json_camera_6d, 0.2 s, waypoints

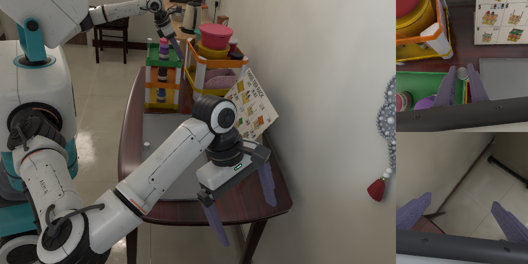R 106 183 659, 30 83 47, -78 50 -38, 128. L -82 -356 1444, 38 66 64, 26 59 -76, 23. Base. Camera 1626, 12 -81 -58
{"right": {"position": [0.106, 0.183, 0.659], "rotation": [0.549, 0.254, -0.797, -0.781, 0.496, -0.379], "gripper": 0.128}, "left": {"position": [-0.082, -0.356, 1.444], "rotation": [0.886, -0.460, -0.049, 0.264, 0.589, -0.764], "gripper": 0.023}, "base": [0.000, 0.000, 0.000]}

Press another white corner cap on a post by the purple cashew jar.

{"right": {"position": [0.106, 0.183, 0.659], "rotation": [0.561, 0.248, -0.790, -0.772, 0.501, -0.391], "gripper": 0.128}, "left": {"position": [-0.083, -0.351, 1.447], "rotation": [0.887, -0.459, -0.050, 0.263, 0.589, -0.764], "gripper": 0.012}, "base": [0.000, 0.000, 0.000]}
